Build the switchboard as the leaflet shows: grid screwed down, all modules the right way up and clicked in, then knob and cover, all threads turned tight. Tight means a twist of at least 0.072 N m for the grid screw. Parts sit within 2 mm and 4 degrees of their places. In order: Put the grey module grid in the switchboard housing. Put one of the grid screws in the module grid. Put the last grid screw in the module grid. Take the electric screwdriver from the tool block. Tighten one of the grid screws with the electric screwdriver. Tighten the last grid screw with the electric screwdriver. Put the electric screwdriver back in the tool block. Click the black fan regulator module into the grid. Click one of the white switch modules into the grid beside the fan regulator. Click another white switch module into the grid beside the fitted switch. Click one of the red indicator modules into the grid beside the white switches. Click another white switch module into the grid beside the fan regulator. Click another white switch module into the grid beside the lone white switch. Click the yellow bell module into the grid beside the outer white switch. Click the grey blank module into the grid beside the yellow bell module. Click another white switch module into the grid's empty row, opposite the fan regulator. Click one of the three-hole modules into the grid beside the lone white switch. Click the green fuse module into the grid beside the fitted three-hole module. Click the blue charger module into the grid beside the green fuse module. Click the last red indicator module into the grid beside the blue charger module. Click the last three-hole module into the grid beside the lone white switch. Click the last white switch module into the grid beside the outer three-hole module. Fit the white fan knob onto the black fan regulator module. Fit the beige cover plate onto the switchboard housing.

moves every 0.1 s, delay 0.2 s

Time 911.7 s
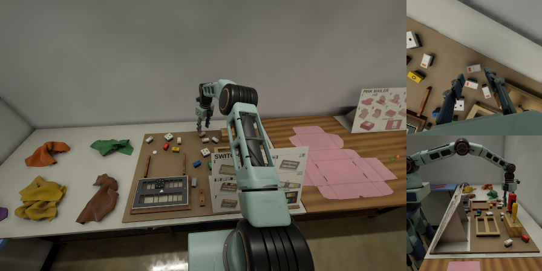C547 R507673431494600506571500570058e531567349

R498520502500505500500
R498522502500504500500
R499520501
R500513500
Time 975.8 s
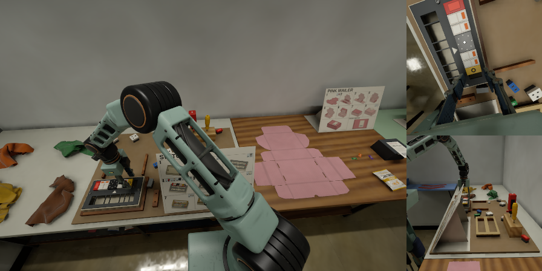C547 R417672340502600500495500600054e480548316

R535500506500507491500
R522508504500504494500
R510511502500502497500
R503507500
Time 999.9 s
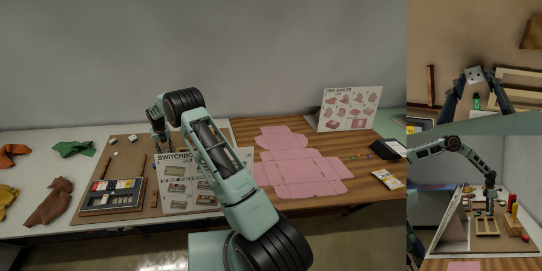C547 R451685393500600500589500546046e493563335

hold
hold
hold
hold
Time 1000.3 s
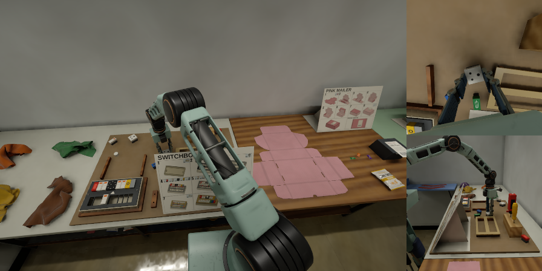C547 R451685393500600500589500546043e493563335

R500498500
R499495499500499500500
R498486497500498500500
R495478493500497500500
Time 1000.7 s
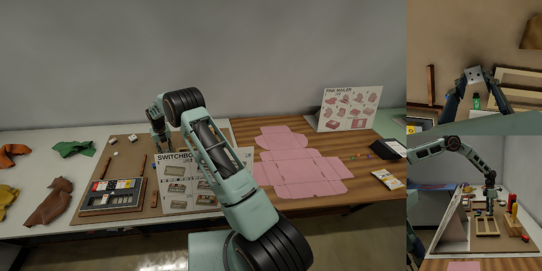C547 R451684392500600500589500546043e493562335

R487478480500491500500
R478483467499485499500
R472488459500481499500
R468490454500479500500
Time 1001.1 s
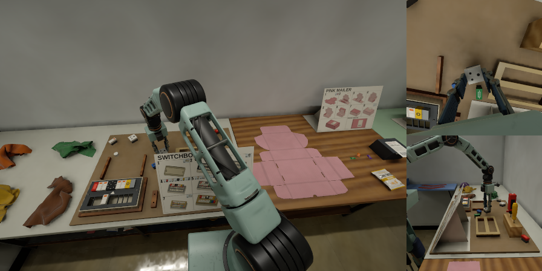C547 R447677388499600500585501553043e493556332

R467491451499478500500
R467492452499478499500
R467492452499477499500
R467492452499478500500
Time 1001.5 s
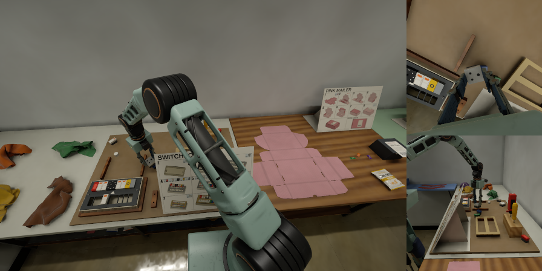C547 R432671366500600500561500579043e488548323

R467491451499478501500
R467491451500478500500
R467492452500478500500
R466492453500478500500
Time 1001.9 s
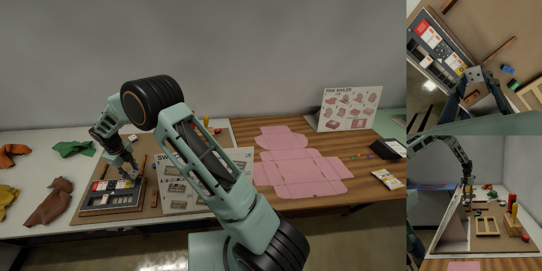C547 R417668345500600500531500595043e482545315

R470496457499480500500
R475503464499483500500
R484513477500489501500
R493518490500495501500
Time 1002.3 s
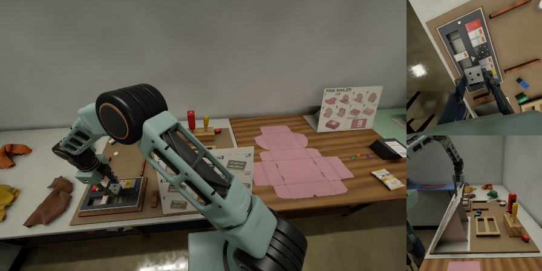C547 R403665325501600500500500600043e475546307

R499514498
R499507500
R500502500
hold
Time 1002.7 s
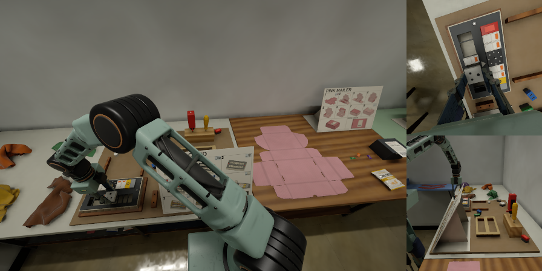C547 R400671321500600499493501600043e471550306

hold
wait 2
R499501500
R498503501
R498505501
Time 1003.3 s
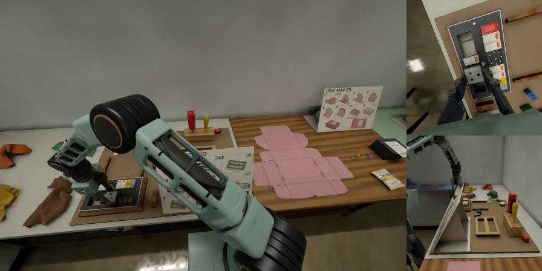C547 R400672321500600499493501600043e470550306

R499505501
R500505500
R500505500
R500506500
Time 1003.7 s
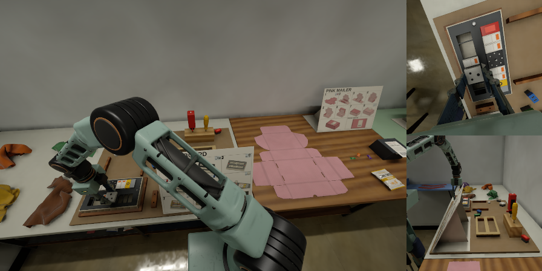C547 R400674321500600499493501600043e470552306

R500506500
R500506500
R500506500
R500505501
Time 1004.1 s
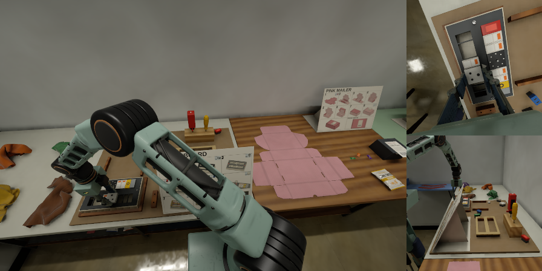C547 R400676321500600499493501600043e469553306

R500505501
R500505500
R500507500
R500510500
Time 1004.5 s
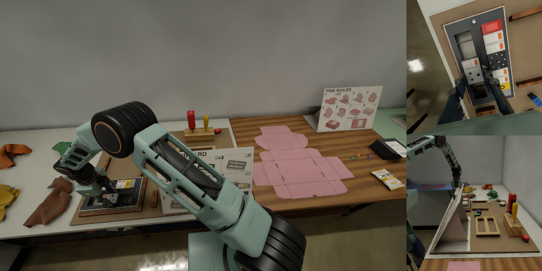C547 R399678321500600499493500600043e468555307

R500512500500499500500
R500501500500500500500
R500500501
hold
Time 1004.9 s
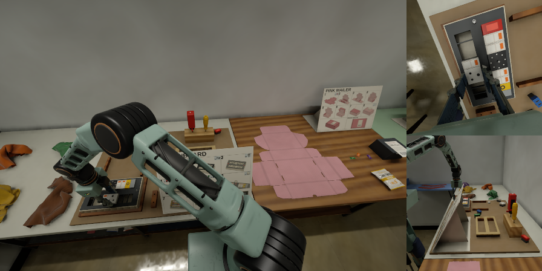C547 R399678321500600500493500600043e467555307

hold
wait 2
R500500501500499499510
hold
R501500500500500500500
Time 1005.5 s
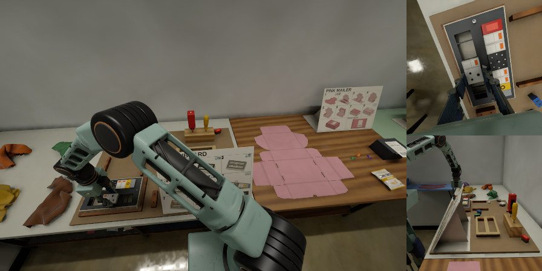C547 R400678321500600500493500600043e468554306

hold
hold
R500498500
R501493501
